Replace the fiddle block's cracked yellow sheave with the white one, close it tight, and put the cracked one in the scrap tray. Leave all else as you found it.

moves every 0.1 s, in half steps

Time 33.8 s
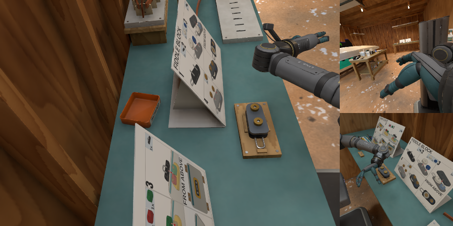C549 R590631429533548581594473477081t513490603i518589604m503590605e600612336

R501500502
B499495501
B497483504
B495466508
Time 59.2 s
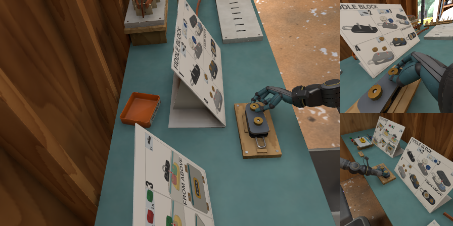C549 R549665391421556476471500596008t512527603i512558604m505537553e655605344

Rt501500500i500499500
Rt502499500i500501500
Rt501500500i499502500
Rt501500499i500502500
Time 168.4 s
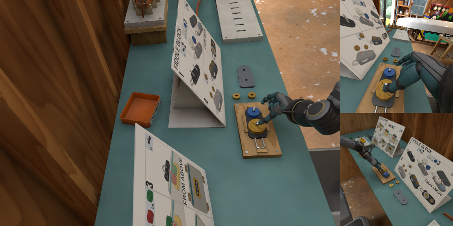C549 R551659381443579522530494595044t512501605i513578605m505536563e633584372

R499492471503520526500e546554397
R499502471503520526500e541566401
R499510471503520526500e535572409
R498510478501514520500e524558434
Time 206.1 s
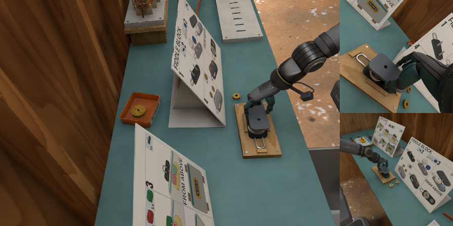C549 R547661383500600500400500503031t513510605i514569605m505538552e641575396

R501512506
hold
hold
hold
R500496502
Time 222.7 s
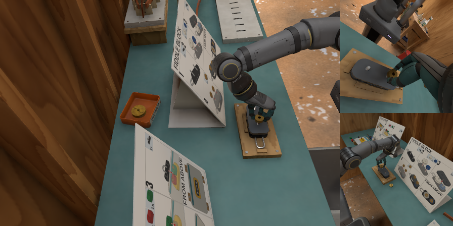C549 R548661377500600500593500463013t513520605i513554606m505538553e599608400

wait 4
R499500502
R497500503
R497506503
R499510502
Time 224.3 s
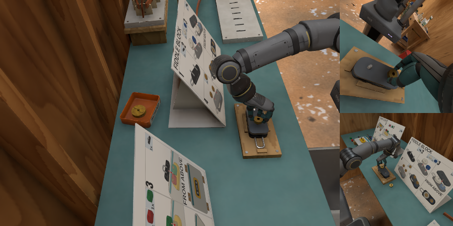C549 R548663377500600500593500463013t513520605i513554606m505538553e598609400

R500502502500508500500
R500500502500548502500e519466518
R498500500500594502500
R498498500498634500500t503514496
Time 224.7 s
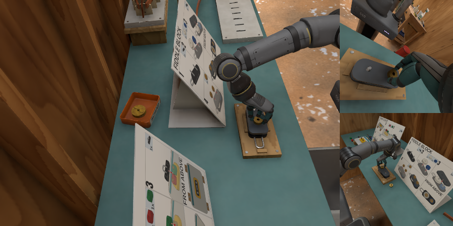C549 R548663377500600501585501447013t512520605i513554606m505538553e600605402

R498498500498654500500
R496498501498660500500
R496498501498662500500
R497498503498662500500
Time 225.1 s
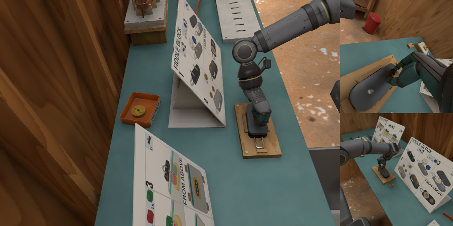C549 R547663377500600501518501402013t513520604i513554606m505538553e613590408

R497498505498664500500
R499498504500662500500
R500498506500658500500
R500498506500636500500
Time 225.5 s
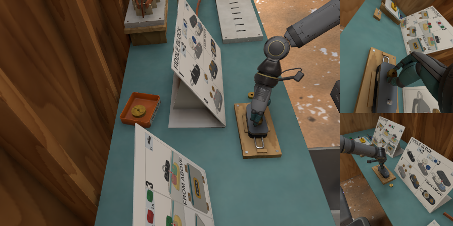C549 R547663377501600501436501423013t513521604i513554606m505538553e629579404

R500498506499614502500
R499498504499594502500
R499498502500584502500
R498498500500580502500
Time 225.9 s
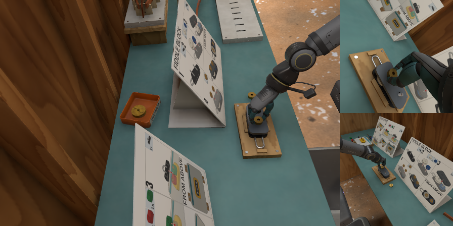C549 R547663378501600500404501471013t514521604i513554606m505538553e637576399

R498498500500578502500t500513497
R498496500500580502500
R497496503500584502500e505508437
R497496505502606500500
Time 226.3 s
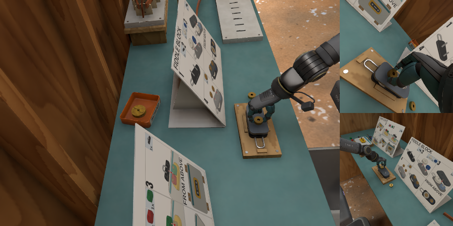C549 R547663378501600499401501513013t513521604i513554606m505538553e639576392

R497496505502630501500
R497496505502650501500
R499496504505658503500
R503496503502660501500
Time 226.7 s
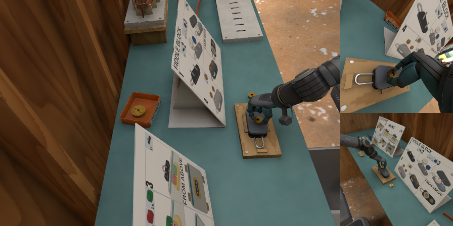C549 R547663378500600499435501576013t513520605i513553606m505538553e635582376

R504498501502660500500
R504500501500662500500
R504502499500662498500
R504504499500660498500
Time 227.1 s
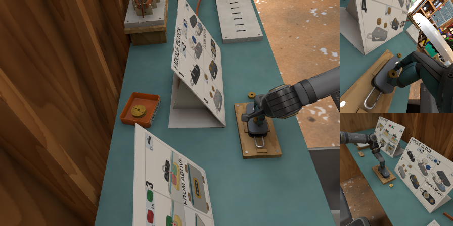C549 R547662378499600500516500599013t512520604i513553606m505538553e621597366

R504504499499652496500
R504502499499612496500
hold
hold
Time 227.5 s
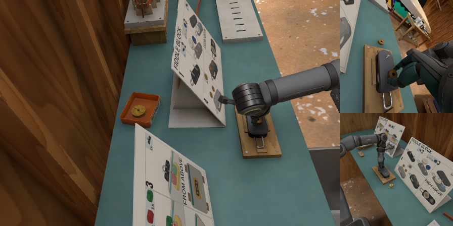C549 R548663378500600501574500567013t512520604i513553606m505538553e607610370

R500498502498508499500t504514496
hold
hold
hold
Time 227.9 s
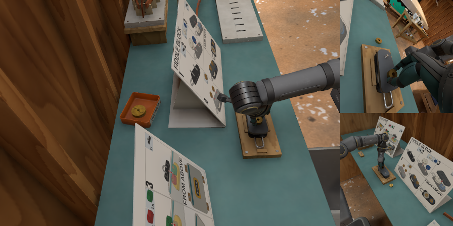C549 R548663378500600500576500565013t513520604i513553606m505538553e606610371

Rt501507499i500494499
Rt499500500i500499500
Rt500499500i500501500
Rt500498500i500501500
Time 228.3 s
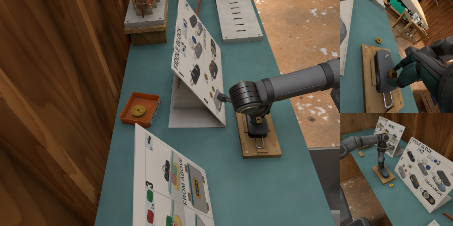C549 R548663378500600500576500565015t512519605i513555606m505538553e606610371

R500500502t500498500i500502500
R500500502t500497500i500502500
Rt500493500i500509499m500499503
Rt500495500m500500505
Rt500498500m500500505
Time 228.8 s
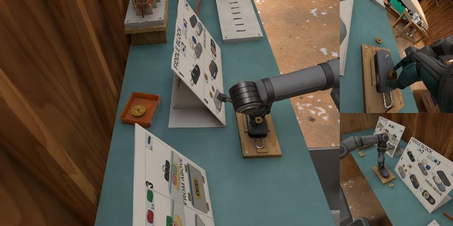C549 R548663378500600500576500565022t512514605i513560606m505537554e606610371

Rt500501500m500500505
R500500502500474500500m500499504
R499500502500428500500m500499504
R499498502500382502500
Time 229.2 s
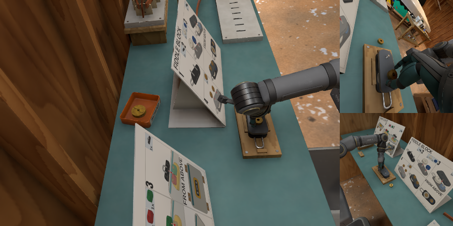C549 R548663378500600500569500573025t512514604i513565605m505537561e608608369

R499496504500354500500
R499496504500342500500
R499498504502338500500
R500500502502336500500
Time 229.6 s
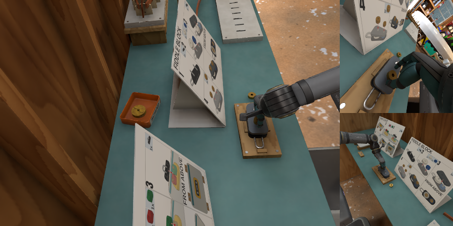C549 R547663379500600499497501600024t512514605i513565605m505536562e625593367

R500502500500336500500
R500502498500336500500
R499502496498336500500
R501502496498348500500
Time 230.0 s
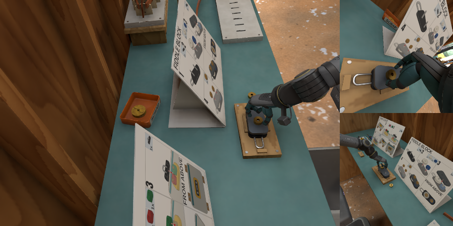C549 R547663379501600500421501561024t512514605i513565605m505536562e637580380

R501500498499372502500
R500496500499396504500
R498496500499410504500
R497496503499416502500
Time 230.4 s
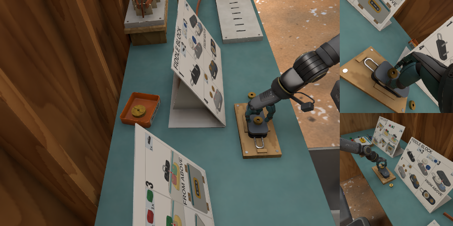C549 R547664378501600500400501508024t512514605i513565605m505536562e639576393

R497496503499418502500
R497494503499420502500
R496494499499420502500
R496496499498406500500
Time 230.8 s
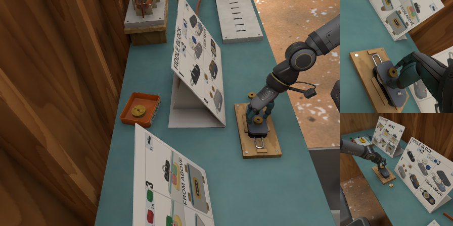C549 R547663378501600501406501465024t512514605i513565605m505536562e636576400

R495496497498382500500
R497498497496358501500
R497496497496344501500
R500498498496340499500e391568528
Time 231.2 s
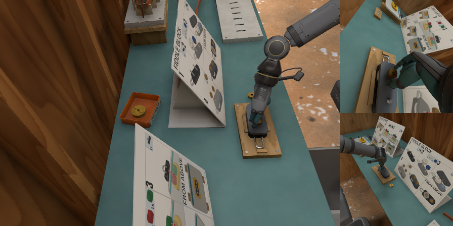C549 R547663378500600502445501417024t512514605i513565605m505536562e626581406

R500500502498338499500
R503502503498338499500
R503502503500338498500
R503502505500338498500
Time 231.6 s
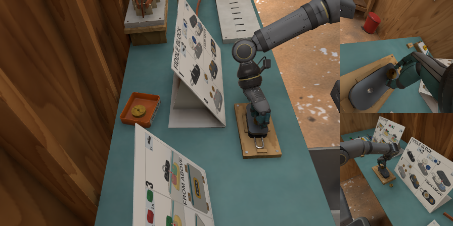C549 R547663377499600500539500408024t512514605i513565605m505536562e609594408

R503502505502338500500
R503502505501364498500
R503500503503412497500
hold
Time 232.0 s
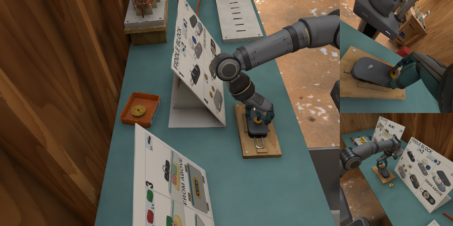C549 R547663377500600499592500460024t512514605i513565605m505536562e598608401

R500500502502484500500
R500500502
hold
hold
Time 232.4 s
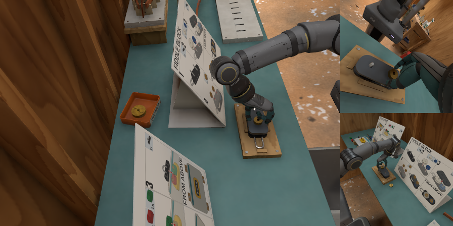C549 R547663378500600500594500467024t512514605i513565605m505536562e597610400

hold
Rt500503500i500498500
Rt500505500i500496500
Ri500496500
Rt500505500i500496500
Rt500504500i500496500
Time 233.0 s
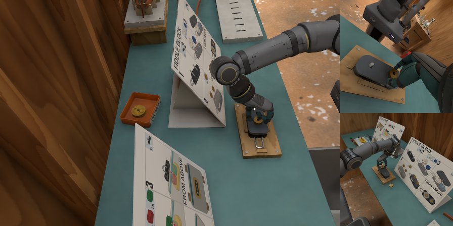C549 R547663378500600500594500467018t512518605i513561605m505536562e597610400

Rt500504500i500496500
Rt500505500i500496500
Rt500505500i500496500
Rt500501500i500499500
Rt501505499i501495499m500500499
Rt501510497i501491497m500500497
Rt501513496i501488497
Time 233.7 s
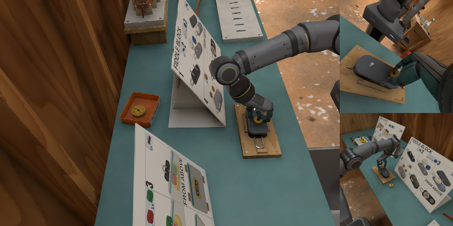C549 R547663378500600500594500467012t513522605i513556605m505537560e597610400

R500500502500508500500i501489497m500500497
R499498502500548500500t501513496i502488497m500500497
R498498500500596500500t501513497
R498498500500636500500m500500497e560410549
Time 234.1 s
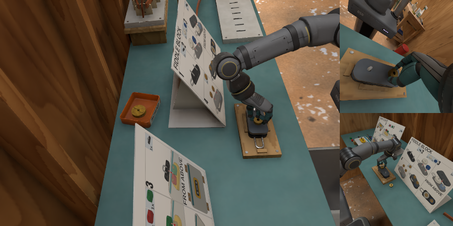C549 R547663378500600500582500442011t512523604i513557605m506537557e599607403

R500498500500654500500
R500498500498662500500
R499498502498664500500t502513497m500500498
R499498502498664500500
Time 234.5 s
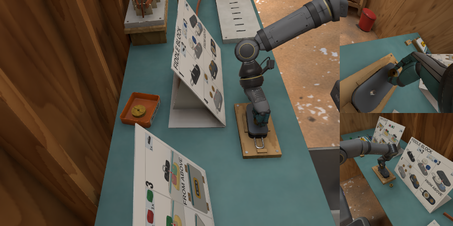C549 R547663377500600500509500400011t512522605i514556605m506537555e612590408

R497498505500662500500
R499500504500662500500m500501498
R500500506500658500500
R500500506500638502500
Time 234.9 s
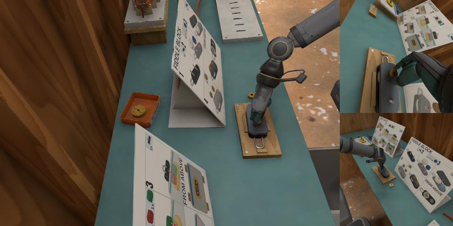C549 R547663377501600501438501422012t513522605i514556605m506537553e629579405

R500500506499612502500
R499500502499592502500
R499500502499582502500
R498500500500580500500
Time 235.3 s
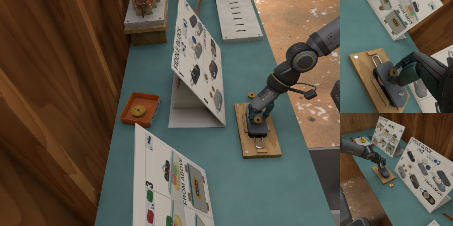C549 R547663378501600500404501473011t513523605i514557605m506538553e637576399

R498500500500580500500
R496498501500580500500
R497498503500582502500
R497498503500600502500
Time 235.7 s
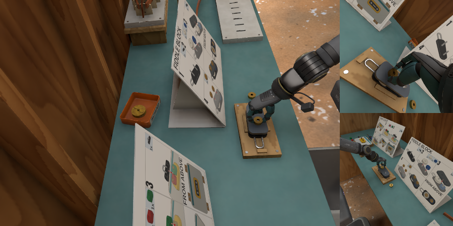C549 R547663378501600499401501515012t513523605i514557605m506538553e639576392

R497498505502624501500
R497498505502646501500
R497498505502658501500e452566384
R499498504502664501500
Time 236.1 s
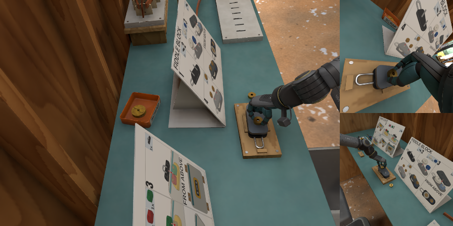C549 R547663378500600499438501579013t513521605i514554605m506538553e635581378

R500500502502664501500t502514496i500491497
R500502502502664500500
R502502500500662498500
R502504500500662498500
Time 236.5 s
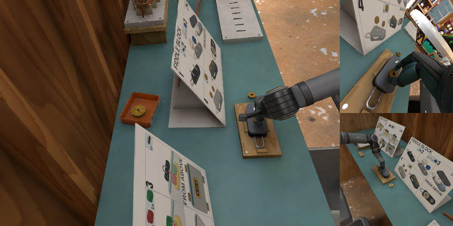C549 R547663378499600500521500598013t512521605i513555605m506538552e622596366

R502504500498658499500
R502504501499622496500
R502502501497576497500
hold
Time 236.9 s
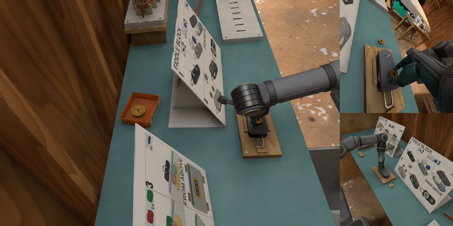C549 R547663378499600501575500567012t512522604i512556605m506538552e607610370

hold
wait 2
Rt502508498i501494498
Rt500501500i500499500
Rt500499500i500501500
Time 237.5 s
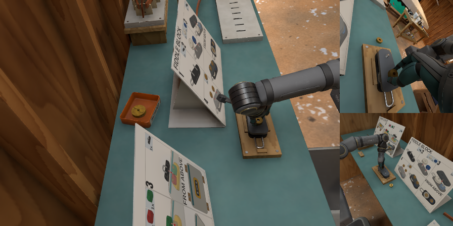C549 R547663378500600500576500564014t512521605i512557605m506538552e606611371

Rt500499500i500502500
Rt500498500i500502500
Rt500498500i500503500
Rt501493499i500506500m500499503
Rt501494500m500500505
Rm500500506
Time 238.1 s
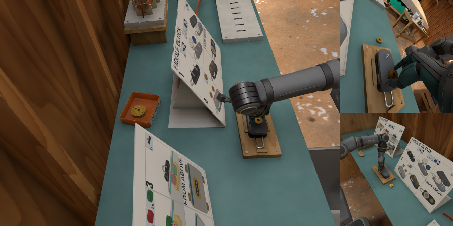C549 R547663378500600500576500564022t512515604i512563605m506537555e606611371

Rt500499500m500500505
R499500502500482500500m500500505
R499500502500438500500m500499504
R499500504500390500500
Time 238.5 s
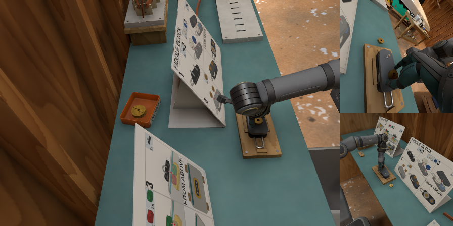C549 R547664378500600500571500571024t513514604i512564605m506537561e608609370

R501498504500358500500
R501496504502342500500
R501498504502338500500i500501500
R499498502502336500500
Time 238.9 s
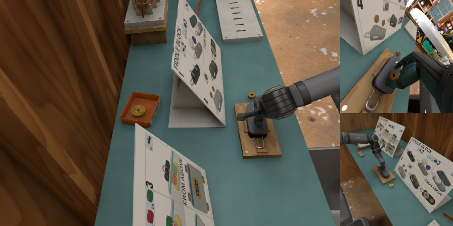C549 R547663379500600500501500600024t513514604i512564605m506536562e624595366

R498500500500336500500
R500500498500336500500
R501502498500336500500
R501502498498344500500
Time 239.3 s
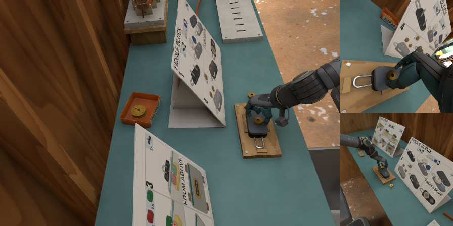C549 R546663379501600500431501573024t513514604i512565605m506536562e636581379

R501500498499368502500
R500498500499392502500
R498496500499408504500
R497496503499416502500
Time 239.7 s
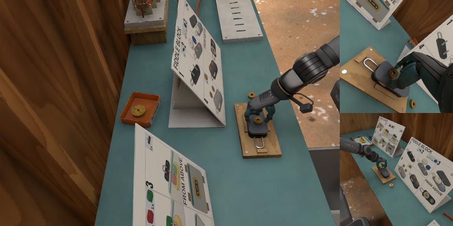C549 R547664378502600500401502510024t513514604i512565605m506536562e639576392

R497496503499418502500
R497494503499420502500
R496494501499420502500
R496496499496410501500
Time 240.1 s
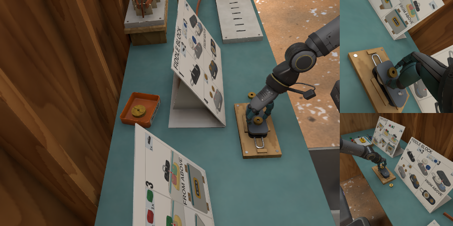C549 R547664378501600501408502462024t513514604i512565605m506536562e636576400

R495496497496386501500
R497498497496364501500
R497496497496346501500
R500496498496340501500
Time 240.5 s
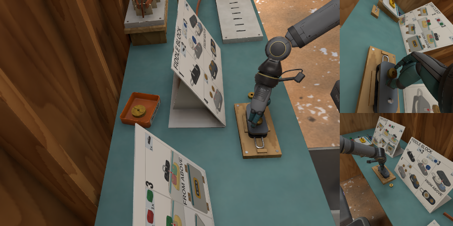C549 R547664378500600501450501413024t513514604i512565605m506536562e626580406

R500498502498338499500
R503500503498338499500
R503502505500338498500
R503502505500338498500
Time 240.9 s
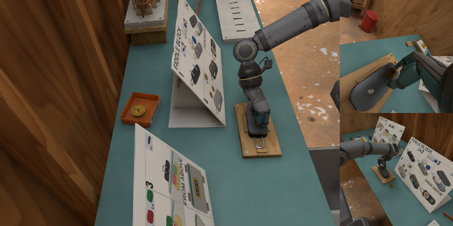C549 R547663377499600500535500406024t513514604i512565605m506536562e609593409

R503502505501338498500
R503502505501356498500
R503500503501402498500
hold
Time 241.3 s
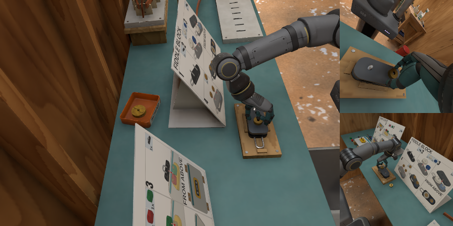C549 R547663378500600499591500458024t513514604i512565605m506536562e598609402

hold
R500500500502494500500
hold
hold
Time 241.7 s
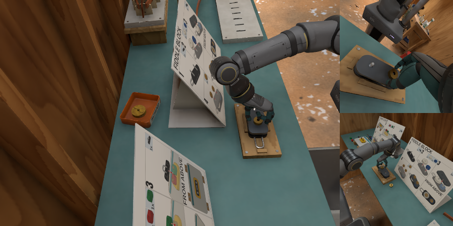C549 R547663378500600500594500466024t513514604i512565605m506536562e597610401

hold
R500500502500496500500
R500500502500492500500t500503500i500498500
Rt500505500i500496500
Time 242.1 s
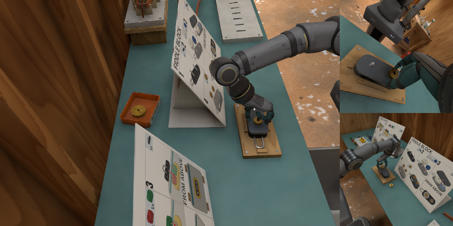C549 R547663378500600500595500468024t513514604i512565605m506536562e597611400

hold
R500498502t500504500i500496500
Rt500504500i500496500
Rt500504500i500496500
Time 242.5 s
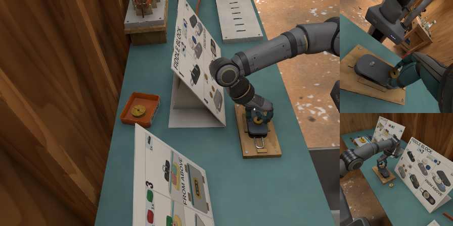C549 R547663378500600500595500470017t513519604i512560605m506536562e597611400

Rt500504500i500496500
Rt500504500i500496500
Rt500501500i501500500
Rt500505499i501496499m500500499
Rt501509498i502491498m500500497
Rt501511497i501488497
R500500502500508500500i501489497m500500497
